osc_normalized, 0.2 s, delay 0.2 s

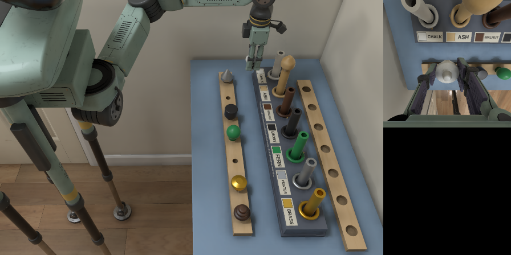R 691 242 164, -1 -1 -100, 0 -100 1, 40. Base. Camera 475 -631 901, 1 62 -78, 100 -1 0

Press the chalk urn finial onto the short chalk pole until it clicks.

[0.205, 0.110, 0.089, 0.000, 0.000, 0.000, 0.48, 0.000, 0.000, 0.000]
